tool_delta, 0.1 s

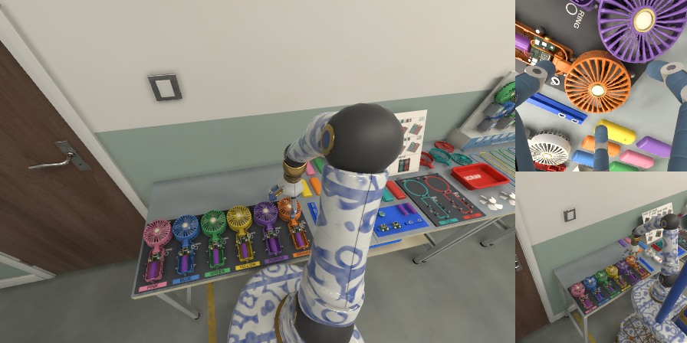R 118 644 443, 0 100 0, -20 0 98, 106, tips 0 -61 147, 53 31 147, -53 31 147. Base. Camera 730, 0 73 69, 100 0 0

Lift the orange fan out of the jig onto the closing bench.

R482500507500499500501t500500500i499500500m500500500 B500500500
